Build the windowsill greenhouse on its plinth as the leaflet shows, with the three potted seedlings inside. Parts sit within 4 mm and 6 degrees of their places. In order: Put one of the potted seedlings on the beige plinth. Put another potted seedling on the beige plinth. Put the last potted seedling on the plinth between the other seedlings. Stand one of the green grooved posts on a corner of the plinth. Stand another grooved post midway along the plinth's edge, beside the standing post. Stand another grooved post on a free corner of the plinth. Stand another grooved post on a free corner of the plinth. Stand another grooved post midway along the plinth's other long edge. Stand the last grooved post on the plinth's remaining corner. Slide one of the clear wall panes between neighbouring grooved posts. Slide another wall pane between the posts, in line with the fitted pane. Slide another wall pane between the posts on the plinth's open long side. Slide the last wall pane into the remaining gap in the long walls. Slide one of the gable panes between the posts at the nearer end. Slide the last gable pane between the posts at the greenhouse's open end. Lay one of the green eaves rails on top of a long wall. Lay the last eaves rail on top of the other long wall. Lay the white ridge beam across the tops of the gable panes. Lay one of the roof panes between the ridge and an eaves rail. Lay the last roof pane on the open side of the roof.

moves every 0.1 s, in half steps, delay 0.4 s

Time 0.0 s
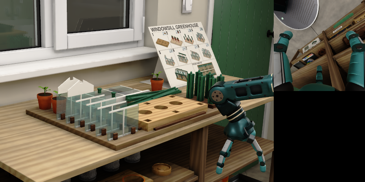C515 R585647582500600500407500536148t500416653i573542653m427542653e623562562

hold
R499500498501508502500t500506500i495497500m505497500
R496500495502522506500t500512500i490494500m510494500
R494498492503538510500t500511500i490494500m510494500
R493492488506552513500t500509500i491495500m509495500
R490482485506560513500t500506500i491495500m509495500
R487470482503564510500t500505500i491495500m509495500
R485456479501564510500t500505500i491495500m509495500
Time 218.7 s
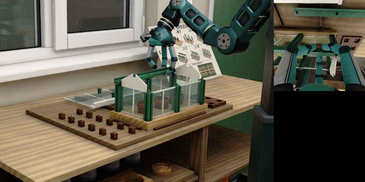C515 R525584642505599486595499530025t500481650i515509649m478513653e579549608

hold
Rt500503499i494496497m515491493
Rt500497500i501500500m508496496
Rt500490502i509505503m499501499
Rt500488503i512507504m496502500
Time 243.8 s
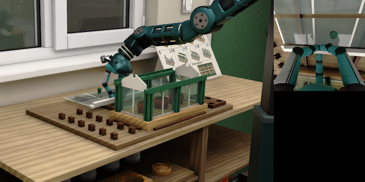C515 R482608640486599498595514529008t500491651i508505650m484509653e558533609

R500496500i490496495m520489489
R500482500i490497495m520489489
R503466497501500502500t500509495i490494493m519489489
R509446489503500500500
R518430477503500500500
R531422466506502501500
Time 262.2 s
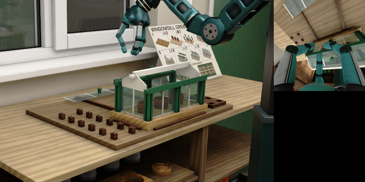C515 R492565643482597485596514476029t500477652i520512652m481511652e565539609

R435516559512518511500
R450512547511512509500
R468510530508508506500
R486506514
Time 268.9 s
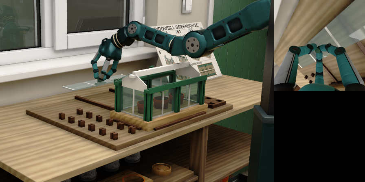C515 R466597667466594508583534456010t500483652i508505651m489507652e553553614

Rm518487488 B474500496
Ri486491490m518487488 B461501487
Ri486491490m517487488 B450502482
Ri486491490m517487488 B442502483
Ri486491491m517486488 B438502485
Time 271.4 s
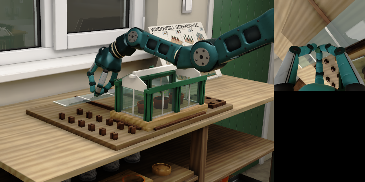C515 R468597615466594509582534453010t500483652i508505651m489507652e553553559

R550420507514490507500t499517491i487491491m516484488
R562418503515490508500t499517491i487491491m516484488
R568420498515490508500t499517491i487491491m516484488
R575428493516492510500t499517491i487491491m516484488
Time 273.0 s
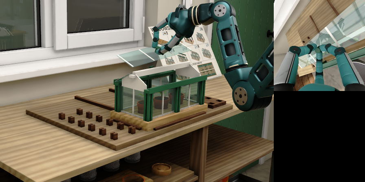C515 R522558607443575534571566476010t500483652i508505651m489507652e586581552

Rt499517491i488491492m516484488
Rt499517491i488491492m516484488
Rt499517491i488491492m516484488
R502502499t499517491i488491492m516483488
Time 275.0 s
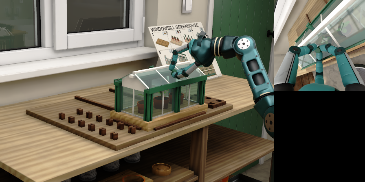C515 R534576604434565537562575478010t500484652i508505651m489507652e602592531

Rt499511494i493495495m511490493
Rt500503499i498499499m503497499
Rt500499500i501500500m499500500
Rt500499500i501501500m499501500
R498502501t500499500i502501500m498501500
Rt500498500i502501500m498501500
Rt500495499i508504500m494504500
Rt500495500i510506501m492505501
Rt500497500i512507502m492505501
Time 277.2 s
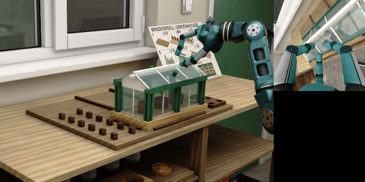C515 R539562599434565537562575478030t500478652i521512653m480512653e601591537

R495510504498502494500
R491520508494506487500
R486526509491508479500
R485530510491512474500
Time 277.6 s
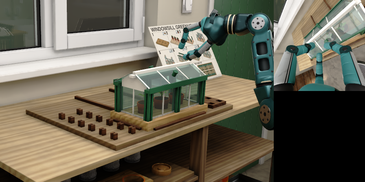C515 R541557598434565537562575478029t500478652i520511652m480512653e601590540

R483532511490512472500
R483530511490512472500
R486526509492510478500
R491520508494506484500
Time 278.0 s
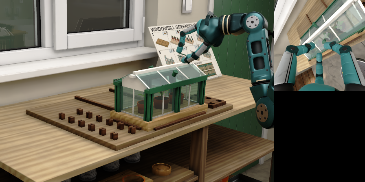C515 R540561599441573536568568473029t500478652i520511652m480512653e598589542

R495510504
hold
R500500500500500500500
hold
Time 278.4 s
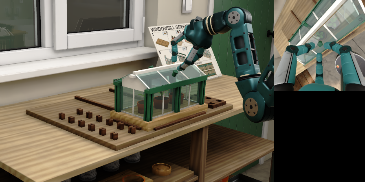C515 R537568601460585535577552463029t500478652i520511652m480512653e590586546

R498502501
R494516505
R489530509
R488530510
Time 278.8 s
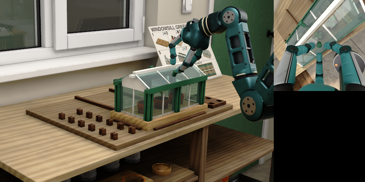C515 R536570602463587534578548461029t500478652i520511652m480512653e589585546

R489524509
hold
R500504503
R501500502500502500500
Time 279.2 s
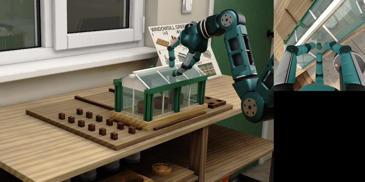C515 R535574603464587534578548461029t500478652i520511652m480512653e590586544

hold
hold
Rt500502500i498499500m503499500
Rt500505500i496498500m504497500
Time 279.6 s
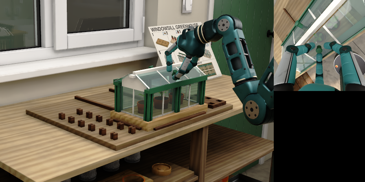C515 R534576604463587534578548461029t500478652i520511652m480511652e590587543

hold
Rt500505500i496498500m505497500
Rt500505500i496498500m505497500
Rt500505500i496498500
Rt500501500i496498500m505497500
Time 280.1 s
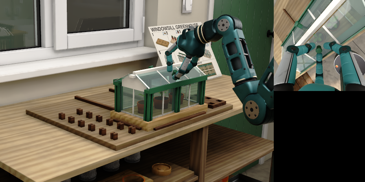C515 R534576604464587534578548460023t500481652i517510652m483510653e590587543

R500502500t500499500i496498500m505497500
Ri496497500m500500499
Rt500506497i495497497m504497497
Rt500513494i488493492m511493492
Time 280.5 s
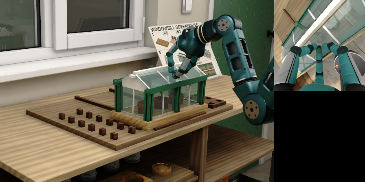C515 R534576604464587534578548460014t500485653i514508652m487507653e590587543

Rt500518491i483490488m519489488
Rt500513494i488492492m514492492
hold
Rt500511495
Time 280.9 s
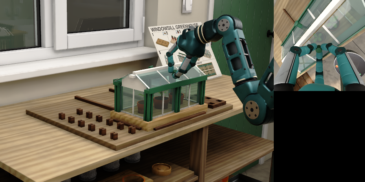C515 R534576604464587534578548460012t500484653i511506653m488507653e590587543

Rt500512495
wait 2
R500498500
R500496500
R497494500499500496500
R492496499498502494500
R493502498
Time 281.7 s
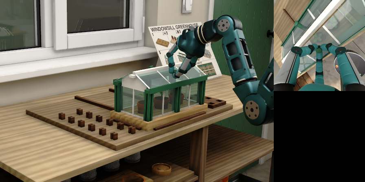C515 R534576604464587534578548460009t500486652i511506652m490506652e590587543

R497504497i488492492m512491492
Ri488492492m512491492
R500504500t500513493i486491491m514490491
Rt500514492i485490490m515490490
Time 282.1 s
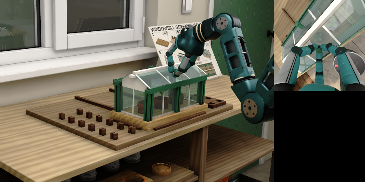C515 R533576604466588534579546459009t500486652i511506652m490506652e588586544

Rt500515492i484489489m516489489
Rt500512494i487491492m513491492
Rt500504499i496497498m505497498
Rt500499500i501500500m499500500
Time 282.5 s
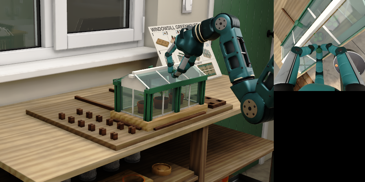C515 R533576604466588534579546459009t500486652i511506652m490506652e589586544

Rt500498500i501501500m499501500
Rt500498500i502501500m498501500
Rt500497500m498501499
Rt500494500i505503499m494503499
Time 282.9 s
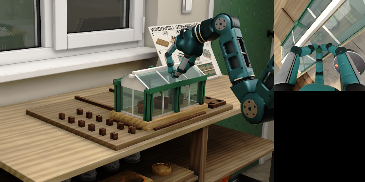C515 R533576604466588534579546459009t500486652i511506652m489506652e589586544

Rt500491501i506503500m493504500
Rt500491501
Rt500493501
Rt500495501
hold
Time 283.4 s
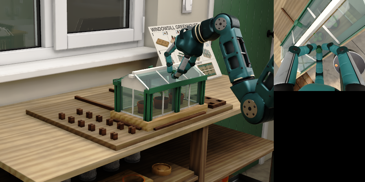C515 R533576604466588534579546459021t500481652i516509652m484509651e589586544

R498498501
R505488496
R511476491t500501500
R517464489t500503499
R521454491t500504499
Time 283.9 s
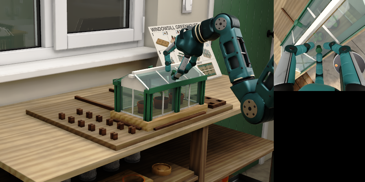C515 R533576603466588534579546459029t500475652i519511652m481511652e589586544

R533444496t500503500
R543440501
R541450505
R532466507499500498500
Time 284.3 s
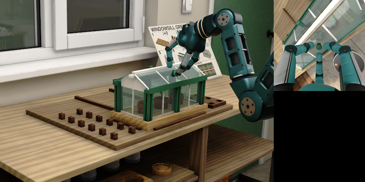C515 R535571602466588534579546459029t500475653i519511652m481511652e588585546

R518482506
hold
hold
hold
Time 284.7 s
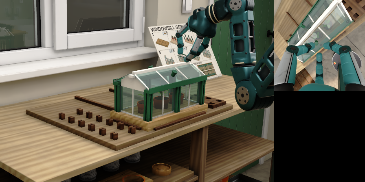C515 R543560602466588534579546459027t500478653i519511652m481511652e587579556

hold
hold
hold
hold
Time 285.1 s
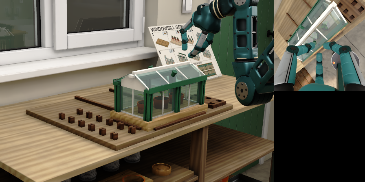C515 R545557603467588533579546459027t500478653i519511652m481511652e587578559

hold
R498500501
R483502511496500495500
R465502524489500491500
R450502534484500484500
R441504539481500480500
R440504540479500478500
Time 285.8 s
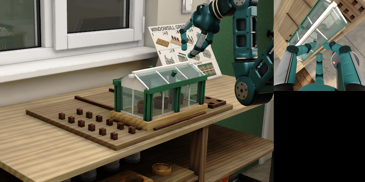C515 R545558603467588533579545459027t500478653i519511652m481511652e587578559

R442504540479500478500
R445506538479498478500
R445506538478498477500
R444508539478500477500
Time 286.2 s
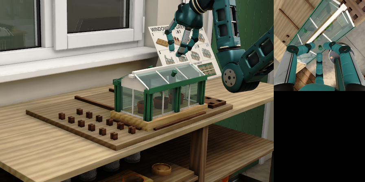C515 R534559610479595521584529454027t500478653i519511652m481511652e578569564

R444512539479500478500
R449518532482500481500
R456524529484500484500
R468528521487500487500
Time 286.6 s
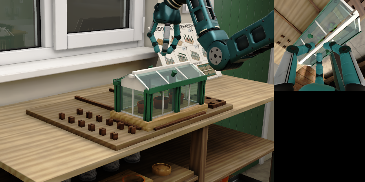C515 R522560618496600504588505452027t500478653i519511652m481511652e567555571

R484532508491500492500
R496530501495500494500
R500516500
hold
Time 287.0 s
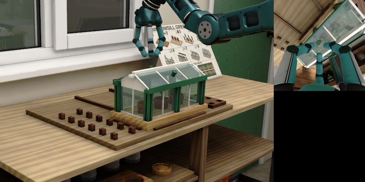C515 R512565624511599489587485453027t500478653i519511652m481511652e559537576

hold
R508516494
R514530488
R514532488
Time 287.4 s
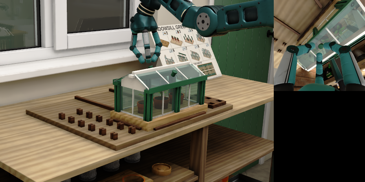C515 R511569624515598486586480454027t500478653i519511652m481511652e557531576

R511524491
R505514493
hold
R502502499
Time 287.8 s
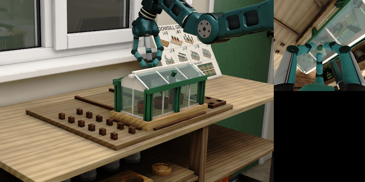C515 R513573623515598486586480453027t500478653i519511652m481511652e558536575

Rm498501502
Rt500503500i498499500m500500501
Rt500505500i496498500m502499501
Rt500505500m503498501
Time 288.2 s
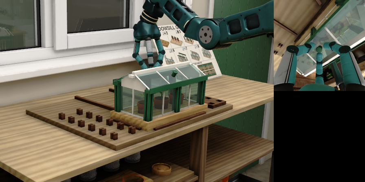C515 R514575622515598486586480453026t500478653i519511652m482510651e559540574

Rt500505500i496498500
Rt500505500i496498500m503498501
Rt500500499i496498500m503498500
Rt500499499i499500500m504498500
Rm504498500
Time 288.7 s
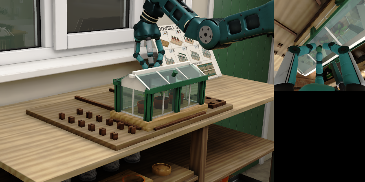C515 R514575622515598486586480453020t500482653i516509652m484509652e559540574

Rt500505499i494497497m504498498
Rt500512495i486492492m511494493
Rt500517492i479488487m517490488
Rt500516492i479488487m518490488
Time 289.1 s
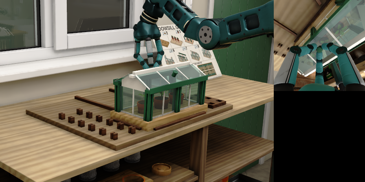C515 R514576622515598486586480454015t500483652i514508653m488507652e559540574

hold
hold
R502496499
R504494499499500498500
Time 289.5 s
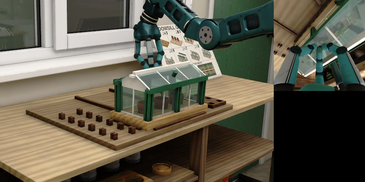C515 R514576622515598486586480454011t500485652i513507652m490506651e559540574

R505494496498498494500
R502496493495498491500
R499500493496498493500
R499502498
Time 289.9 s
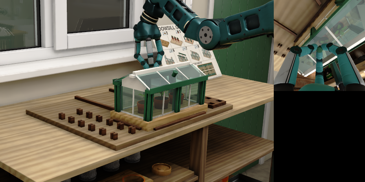C515 R514575622515598486586480454010t500486652i512507652m490506651e559540574

hold
R501500502
hold
Rt500516492i480489488m516491490
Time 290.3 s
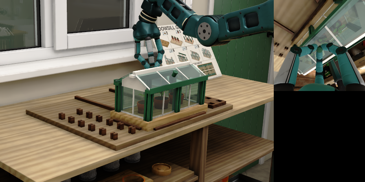C515 R514575621520597484586475455010t500486652i512507652m490506651e558537574

Rt500512494i484492491m512493492
Rt500504498i494497497m504498497
Rt500499500i501500500m499500500
Rt500499500
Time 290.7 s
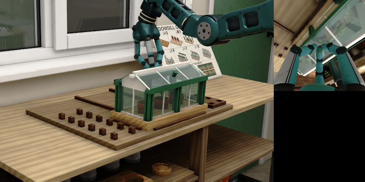C515 R514575621520597484586474455010t500486652i512507652m490506651e558537574

Rt500498500i501501500m499501500
Rt500498500i502501500m498501500
Rt500495500i505503500m494503500
Rt500495500i506503500m494504501
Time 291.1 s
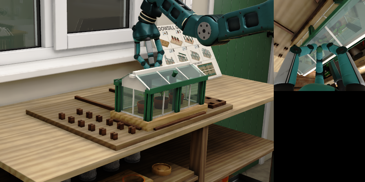C515 R514575621520597484586474455013t500484652i514508653m489506651e558537574

Ri504502500m494503501
Rm496503501
Rm496503501
Rm496503502
R500498500m495503502
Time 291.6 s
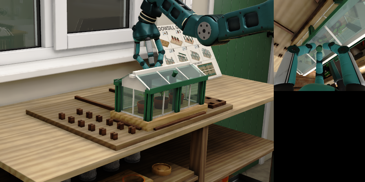C515 R514575621520597484586474455022t500479652i518510653m485509651e558537574

R497488503
R491476508
R488464510m499500500
R491454511m502499500
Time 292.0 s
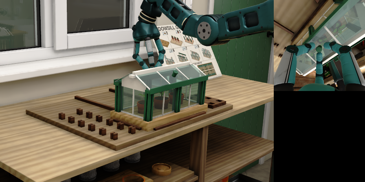C515 R514575621520597484586474455027t500478652i519511653m483510651e558537575

R498436501
R509422492
R520420481
R528428474
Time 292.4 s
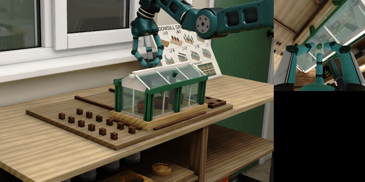C515 R513571622520596483586474455030t500478652i519511653m478512653e556531576

R525446477
R518464485
R509482492
R503494497
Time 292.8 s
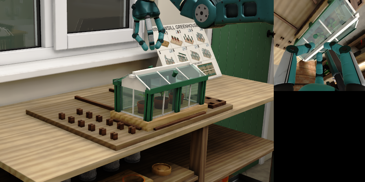C515 R514555621520597484586475455028t500478652i519511653m480511653e556525577

hold
hold
R501512504500498497500t500497500i502501500m498501499
R502524509502496496500t500492500i507504500m493504499
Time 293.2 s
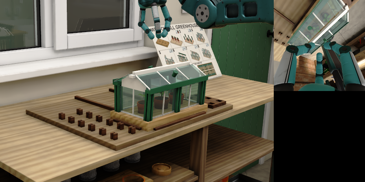C515 R518546617520597484586475455028t500478652i519511653m480511653e556525577

R503532510501494494500t500487500i512507500m488507500
R503530513501494494500t500483500i515509500m485509500
R503528513502494496500t500482500i516509500m484509500
R503528510503494495500t500482500i516509500m484509500
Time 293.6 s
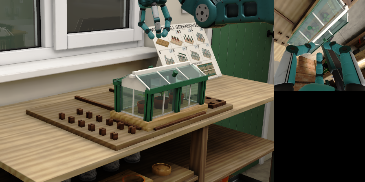C515 R518547617521596484586474456029t500477652i520511653m480511653e556525577

R503530510502492493500t500482500i517510500m483510500
R502530509502492493500t500482500i517510500m483510500
R503528510502492493500t500482500i517510500m483510500
R503530510502492493500t500484500i516509499m484509499
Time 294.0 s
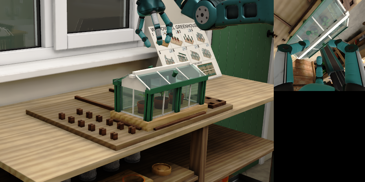C515 R519555620526596486587470460069t500456652i537521653m463521652e556527577

R504530507502492493500t500487500i513508499m486508499
R504530507502492493500t500491500
R504530505502492493500t500493500
R504530505503492495500m499501500
